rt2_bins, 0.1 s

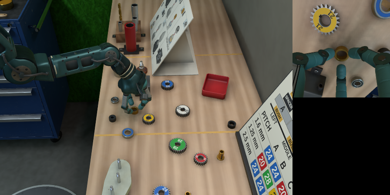R 523 -55 30, 0 1 -100, -87 49 0, 29, tips 0 -22 152, 20 12 152, -19 11 152. Base. Camera 204 -832 858, 31 66 -68, 89 -45 -3

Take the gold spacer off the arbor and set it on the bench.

0 128 128 143 128 128 128 169 128 125 128 130 129 128 125 130 128 128 128 128
